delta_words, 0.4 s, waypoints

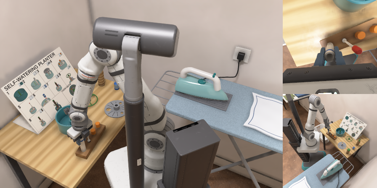R -291 1010 793, -12 99 10, 62 0 79, 23. Base. Camera 1107, -1 67 74, 100 1 0

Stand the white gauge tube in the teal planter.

R up 6 close 23 B500500500
